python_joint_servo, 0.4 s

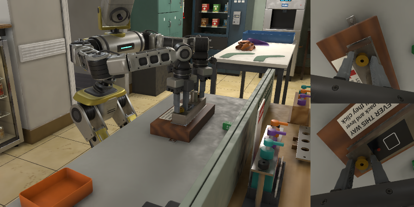R joints 89 29 -79 74 -94 100 -124, 539 -168 104, 0 0 -100, 21 98 0, 33. L joints 89 12 -79 73 -95 100 125, 503 28 103, 0 0 -100, 90 -44 0, 33. Torso joints 313. Base. Camera 1082 -1038 493, -57 75 -34, 79 61 0
right.servo_j([1.551, 0.510, -1.379, 1.284, -1.643, 1.739, -2.166])
right.gripper.move(0.033)
left.servo_j([1.546, 0.208, -1.376, 1.273, -1.655, 1.747, 2.174])
left.gripper.move(0.033)
torso.move(0.313)
base.move(0.000, 0.000, 0.000)

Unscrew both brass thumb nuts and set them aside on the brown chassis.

right.servo_j([1.539, 0.512, -1.357, 1.290, -1.657, 1.746, -1.250])
left.servo_j([1.559, 0.213, -1.396, 1.277, -1.636, 1.732, 1.261])
